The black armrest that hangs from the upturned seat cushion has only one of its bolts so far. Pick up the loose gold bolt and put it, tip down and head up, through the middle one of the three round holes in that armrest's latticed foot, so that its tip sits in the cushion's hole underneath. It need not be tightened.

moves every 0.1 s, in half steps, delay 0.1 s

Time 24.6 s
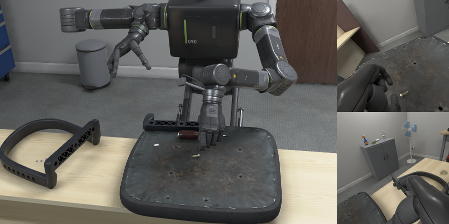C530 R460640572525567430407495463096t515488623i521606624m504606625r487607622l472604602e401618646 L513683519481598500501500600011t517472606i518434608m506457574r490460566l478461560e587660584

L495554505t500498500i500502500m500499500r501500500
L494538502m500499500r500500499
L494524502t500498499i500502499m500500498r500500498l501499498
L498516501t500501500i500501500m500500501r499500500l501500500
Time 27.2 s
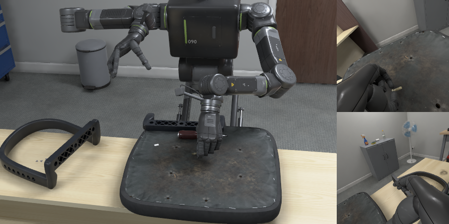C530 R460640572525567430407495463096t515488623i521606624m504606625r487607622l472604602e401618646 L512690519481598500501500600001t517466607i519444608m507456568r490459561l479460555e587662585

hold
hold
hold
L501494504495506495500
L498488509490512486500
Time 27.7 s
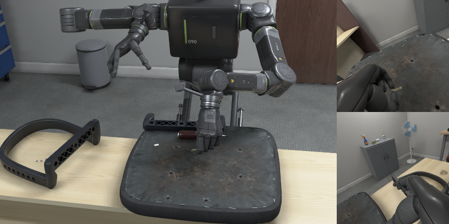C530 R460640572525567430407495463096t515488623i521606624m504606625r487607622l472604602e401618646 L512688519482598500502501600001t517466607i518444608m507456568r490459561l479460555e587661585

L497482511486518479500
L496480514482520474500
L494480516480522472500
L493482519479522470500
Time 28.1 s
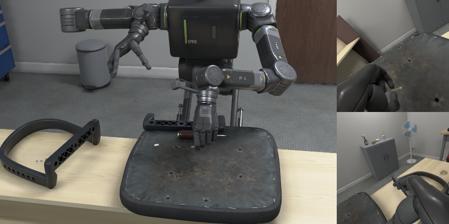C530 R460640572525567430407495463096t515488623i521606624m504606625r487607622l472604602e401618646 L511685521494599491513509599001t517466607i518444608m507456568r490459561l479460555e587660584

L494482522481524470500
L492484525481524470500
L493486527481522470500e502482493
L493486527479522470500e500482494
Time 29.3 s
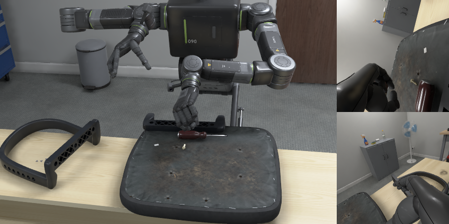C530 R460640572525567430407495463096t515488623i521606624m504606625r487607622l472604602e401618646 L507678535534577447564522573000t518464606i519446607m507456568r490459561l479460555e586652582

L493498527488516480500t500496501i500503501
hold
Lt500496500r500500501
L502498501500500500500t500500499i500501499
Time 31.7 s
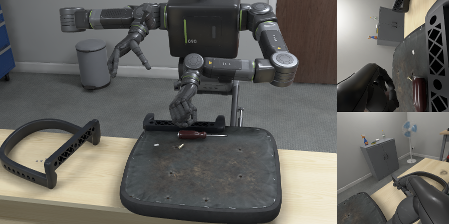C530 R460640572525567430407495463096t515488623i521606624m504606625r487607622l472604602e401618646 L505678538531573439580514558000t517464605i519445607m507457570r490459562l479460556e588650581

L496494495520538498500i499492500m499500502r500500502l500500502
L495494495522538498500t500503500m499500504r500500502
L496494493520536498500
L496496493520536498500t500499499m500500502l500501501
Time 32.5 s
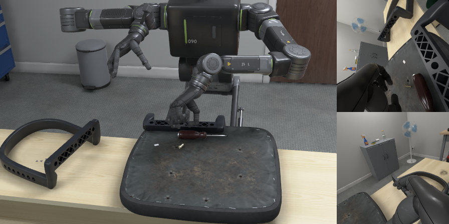C530 R460640572525567430407495463096t515488623i521606624m504606625r487607622l472604602e401618646 L502678536507588454599499512011t517472606i518434608m506457574r491460566l478461560e597642580

L493500491520536498500
L494498493520536497500
L494500493522536496500
L494504493522538498500
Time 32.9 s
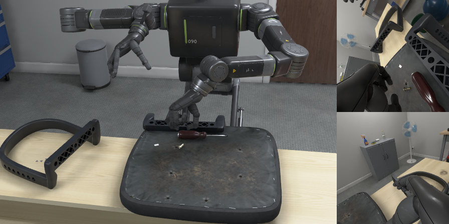C530 R460640572525567430407495463096t515488623i521606624m504606625r487607622l472604602e401618646 L500679534500593464600497492011t517472606i518434608m506457574r491460566l478461560e595641580

L492508492522538498500
L493514491520538498500
L492516494520536497500
L495518495518532497500
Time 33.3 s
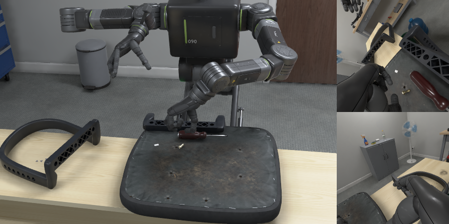C530 R460640572525567430407495463096t515488623i521606624m504606625r487607622l472604602e401618646 L498682533494598481593499464011t517472606i518434608m506457574r491460566l478461560e582642579

L495514497514526498500
L499508498
hold
L502498501500500500500
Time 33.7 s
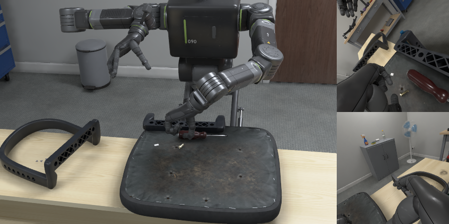C530 R460640572525567430407495463096t515488623i521606624m504606625r487607622l472604602e401618646 L497684533493599488589500454011t517472606i518434608m506457574r491460566l478461560e573641580

hold
hold
hold
L504518499
L503536497t500497499i500503499m500500498r499499499l501500499
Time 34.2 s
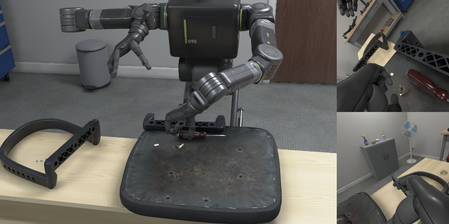C530 R460640572525567430407495463096t515488623i521606624m504606625r487607622l472604602e401618646 L497684533493599488589501454011t517472606i518434608m506457574r491460566l478461560e573641580

L503546495t500498500i500502500m500500501r500500501l501500500
L499536496t500499500i500501500m500499500r500500501
L501526498t500498500i500502500m500500498r500500498l500500498
L502518499t500501500i500501500m500500501r499500500l500500501
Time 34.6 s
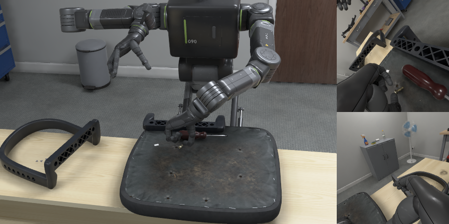C530 R460640572525567430407495463096t515488623i521606624m504606625r487607622l472604602e401618646 L497691532493599488589501454009t517470606i518435607m506457574r490460566l479461559e571645581

Lt500499499i500503499m500500499r500500499l500500499
Lt500500501i500501500m500500502r500500502l500500501
Lt500499500i500502500m500499500r500499500
Lt500500501i500500501m500500501r500500501
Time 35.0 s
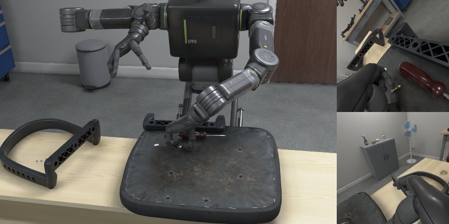C530 R460640572525567430407495463096t515488623i521606624m504606625r487607622l472604602e401618646 L497694531493599488589500454007t517469606i518437607m506457573r490460566l479461559e570646581

hold
Lm500500501
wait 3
Lt500495500i500505500
hold
Li500505500
Li501506500
Lt500503499i500501499
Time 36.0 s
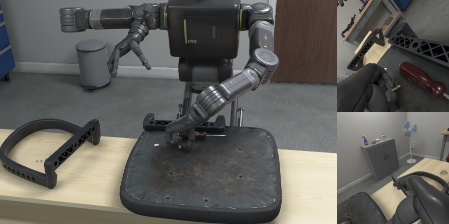C530 R460640572525567430407495463096t515488623i521606624m504606625r487607622l472604602e401618646 L497694531493599488589500454001t517465607i518441608m506457574r490460566l479461559e570646581

Lt501500498i501503498m500500499r500499498l500500499
L503498503m500500497r500500497l500500497
Lt500498499i500503499
Lt500498500i500503499m500500497r500500497
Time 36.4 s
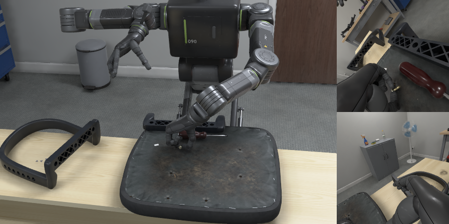C530 R460640572525567430407495463096t515488623i521606624m504606625r487607622l472604602e401618646 L497694531493599488589500454001t518466606i519443608m506457572r490460564l478461558e571646581

Lm500500497r500500497l501499498
Lm500500497r500499498
L502496501
L502492501499498498500
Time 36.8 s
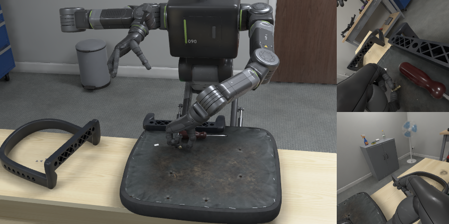C530 R460640572525567430407495463096t515488623i521606624m504606625r487607622l472604602e401618646 L497694531493599488589500454001t518466606i519444608m506456569r490460561l479460555e571646581

L502486501499496498500
L504484501498488499500e517490495
L506488498498480501500
L510490497500470500500
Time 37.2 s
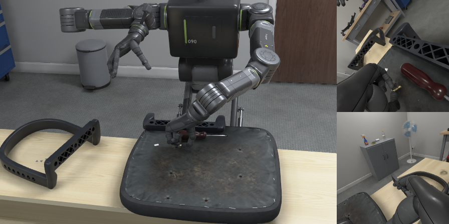C530 R460640572525567430407495463096t515488623i521606624m504606625r487607622l472604602e401618646 L497692531495599487591499458001t518466606i519444608m506457568r490459561l479460555e574644580

L510492497501464502500
L512492497501460502500
L512494497501460502500
L512496497500460500500
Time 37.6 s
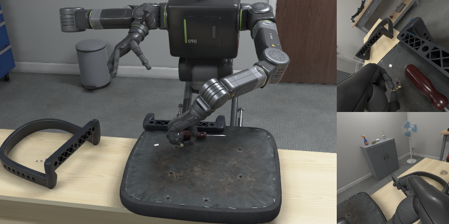C530 R460640572525567430407495463096t515488623i521606624m504606625r487607622l472604602e401618646 L499691530498599486598500481001t518466606i519444608m506457568r490459561l479460555e582646580

L510496497498460501500
L510496497498460501500e531490500
L512496497501460502500e527488499
L512498497500460500500
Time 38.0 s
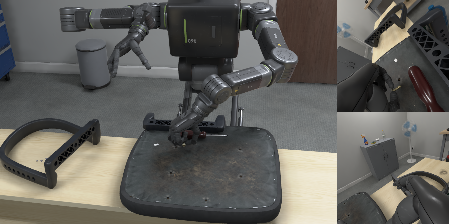C530 R460640572525567430407495463096t515488623i521606624m504606625r487607622l472604602e401618646 L501691529501599486600500507001t518466606i519444608m506457568r490459561l479460555e588644580

L510500497500460500500
L510500497498460501500
L512502497500460500500
L510502499500460500500
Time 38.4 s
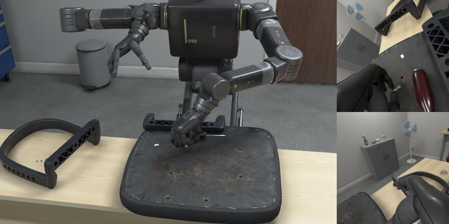C530 R460640572525567430407495463096t515488623i521606624m504606625r487607622l472604602e401618646 L503691528505599486595500530001t518466606i519444608m506457568r490459561l479460555e591643580

L510504499500460500500
L508504500500464500500
L508504498500472500500
L504506501500484500500
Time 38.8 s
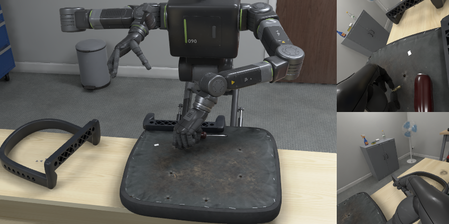C530 R460640572525567430407495463096t515488623i521606624m504606625r487607622l472604602e401618646 L505692528508599488583499555001t518466606i519444608m506457568r490459561l479460555e592643580

L502508501
L502506501
L502502501
hold
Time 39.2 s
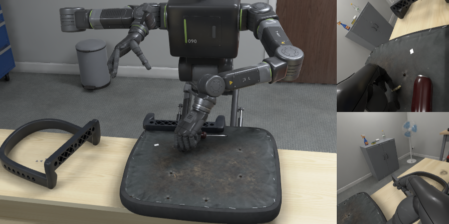C530 R460640572525567430407495463096t515488623i521606624m504606625r487607622l472604602e401618646 L505694528509599488581500559001t518466606i519444608m506457568r490459561l479460555e592643580

hold
hold
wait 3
Lt500499499i500501499
Lt500500501i500501500
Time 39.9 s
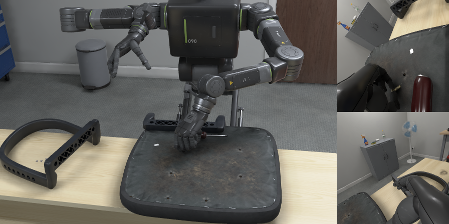C530 R460640572525567430407495463096t515488623i521606624m504606625r487607622l472604602e401618646 L505694528509599488581500559001t518466606i519444608m506457568r490459561l479460555e592643580

Lt500501500i500499500
Lt500502500i500498500
Lt500503500i500497500
Lt500504500i499496500
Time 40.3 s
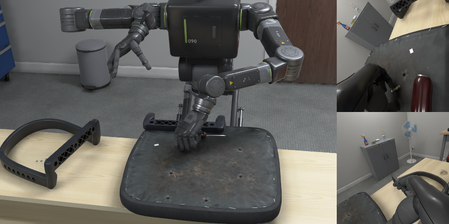C530 R460640572525567430407495463096t515488623i521606624m504606625r487607622l472604602e401618646 L505694528509599489581499559003t518467606i519442608m506457568r490459561l479460555e592644580

Lt500505500i499493500m500500503r500500502l500500502
Lt500503500m500500504r500501503
Lm500500502r500501504
Lm500500503r500500502l500500502
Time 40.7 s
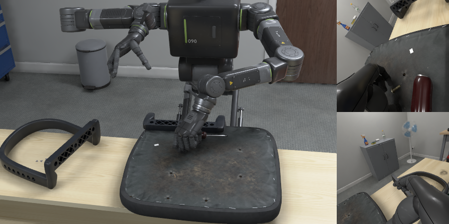C530 R460640572525567430407495463096t515488623i521606624m504606625r487607622l472604602e401618646 L505694528509599489581499559011t518472606i518435608m506457571r490460564l479460557e592644580

L501492502r500500502
L501482502m500500503e499486496
L502474499505500505500l500501501
L505474496514498513500
L507478494524498520500
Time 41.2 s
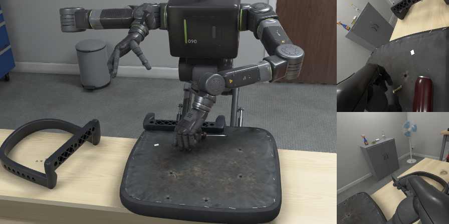C530 R460640572525567430407495463096t515488623i521606624m504606625r487607622l472604602e401618646 L505692528508599489581500559011t518472607i518435608m506457574r490460566l479460559e592642580

L509480493529500523500l500500501
L507480494529500523500
L507482496526500520500
L504488499519500516500
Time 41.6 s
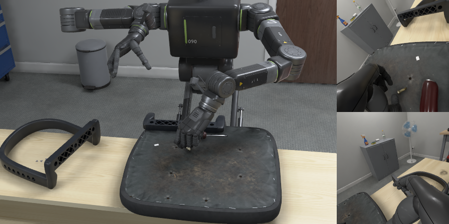C530 R460640572525567430407495463096t515488623i521606624m504606625r487607622l472604602e401618646 L505688527495600507580500559011t518472607i518435608m506457574r490460566l478461560e593643580

hold
hold
hold
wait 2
L501508504500498500500t500499500i500501500
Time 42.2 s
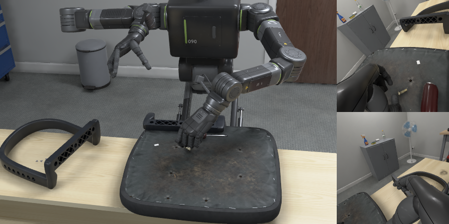C530 R460640572525567430407495463096t515488623i521606624m504606625r487607622l472604602e401618646 L505687527488598515580500559011t518472607i518435608m506457574r490460566l478461560e593645580

L500518506t500496499i501503499m500500498r500499498l501500498
L498530509t500499500i500501500m500499500r499500500l501500500
L498530507t500497499i500503499m500500499r500500499l500500499
L497526505t500499500i500501500m500500501r500500501l500500501
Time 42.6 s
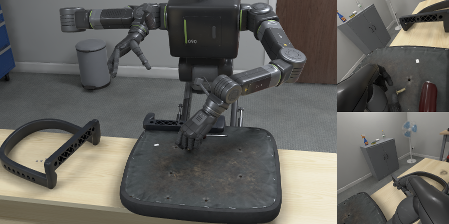C530 R460640572525567430407495463096t515488623i521606624m504606625r487607622l472604602e401618646 L505690528488598515580500560008t518470606i518436607m506457573r490460565l479461559e593646581

L499518504
Lt500498499i500503499m500500498r500499498l500500498
Lt500500501i500499500m500500501r500500501l500501500
Lm500500501
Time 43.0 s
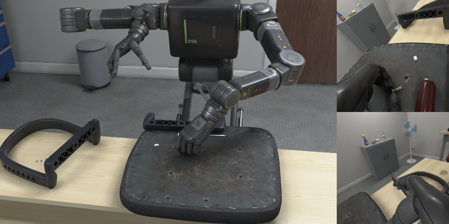C530 R460640572525567430407495463096t515488623i521606624m504606625r487607622l472604602e401618646 L504694528488598515580500560006t518468606i518438607m506457573r490460565l479461559e593648581

Lt500501501i500498501l500500501
hold
Lt500495500i500504501
Li500505500
Li501505500
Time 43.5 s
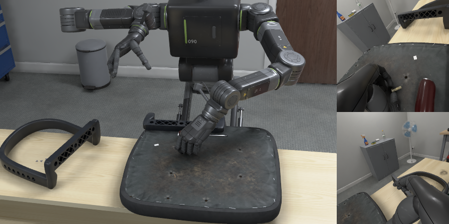C530 R460640572525567430407495463096t515488623i521606624m504606625r487607622l472604602e401618646 L504694528488598515580500560004t518467607i518438608m506457574r490460566l478461559e593648581

Li501506500
Lt499501500i500503500
Lt500502498i500502498m500500499r500500499
Lt500500498m500500497r500500497l501500497
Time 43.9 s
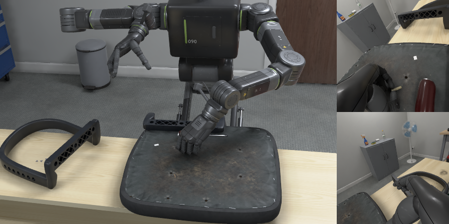C530 R460640572525567430407495463096t515488623i521606624m504606625r487607622l472604602e401618646 L504694528488598515580500560001t517465607i518443609m506457574r490460566l478461559e593648581

Lt501498498i501503498
Lt500496499m500500497r500500497
Lt500497500i500502500m500500497r500500497l500500498
Lm500500497l500499498
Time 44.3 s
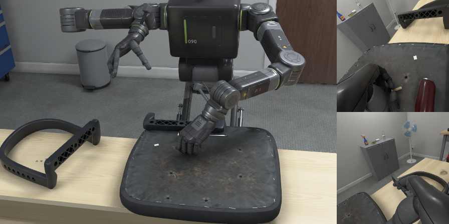C530 R460640572525567430407495463096t515488623i521606624m504606625r487607622l472604602e401618646 L504694528488598515580500560001t518465606i519443608m507457571r490460563l479461556e593648581

Lr500499498
hold
hold
L502492501
L502482501
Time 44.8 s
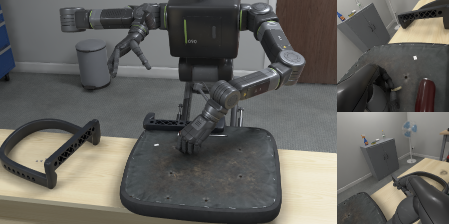C530 R460640572525567430407495463096t515488623i521606624m504606625r487607622l472604602e401618646 L504694528488598515580500560000t518465606i518443608m507457568r491459561l479460555e593648581

L502468499
L501460502
L501468502
hold
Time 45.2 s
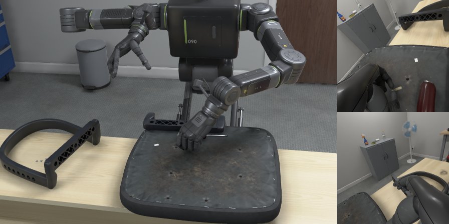C530 R460640572525567430407495463096t515488623i521606624m504606625r487607622l472604602e401618646 L504689528488598515580500560000t517465606i518443608m507457568r491459561l479460555e593646581

hold
hold
L501492502493502496500e501488498
L499488504483502492500e505480496
L500482508474504489500
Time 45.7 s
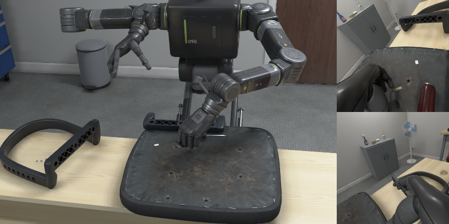C530 R460640572525567430407495463096t515488623i521606624m504606625r487607622l472604602e401618646 L504688528490599513580501560000t517465606i518443608m507457568r491459561l479460555e594644580

L499480511469506486500
L499480511466506482500
L497482513466506482500
L498482515466506482500
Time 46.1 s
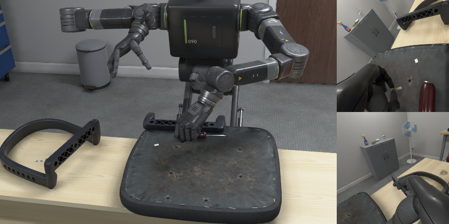C530 R460640572525567430407495463096t515488623i521606624m504606625r487607622l472604602e401618646 L504684529500600492582505556000t517465606i518443608m507457568r491459561l479460555e596640580

L499482519466506482500
L498484521464506481500
L498486523464506481500
L497488526466508482500
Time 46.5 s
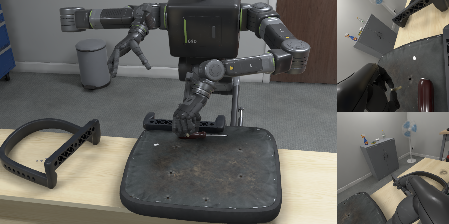C530 R460640572525567430407495463096t515488623i521606624m504606625r487607622l472604602e401618646 L504682531509596472585507552000t517465606i518443608m507457568r491459561l479460555e596638580

L497488526466508482500
L495490528466506482500
L494490531466506482500e487492497
L496492530471506485500e487492497
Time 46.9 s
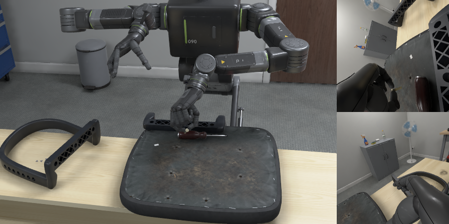C530 R460640572525567430407495463096t515488623i521606624m504606625r487607622l472604602e401618646 L504680535518585451588509546000t517465606i518443608m507457568r491459561l479460555e595636579

L497492526476504488500
L500496515486502494500
hold
hold
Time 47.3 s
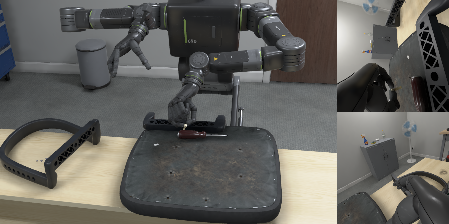C530 R460640572525567430407495463096t515488623i521606624m504606625r487607622l472604602e401618646 L503678539522574437590509542000t517465606i518443608m507457568r491459561l479460555e593635579

hold
L501498512493502496500
L500500523483504490500
L498500538471506485500
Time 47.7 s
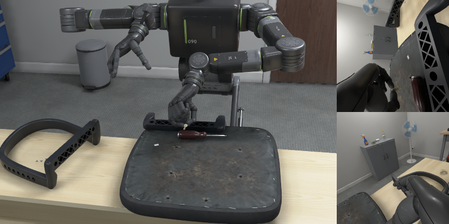C530 R460640572525567430407495463096t515488623i521606624m504606625r487607622l472604602e401618646 L503678540523570433591509541000t517465606i518443608m507457568r491459561l479460555e592636579

L495500543466506482500
L493502550462506482500
L493506556462506482500e458508497
L492514562464506483500e454512500
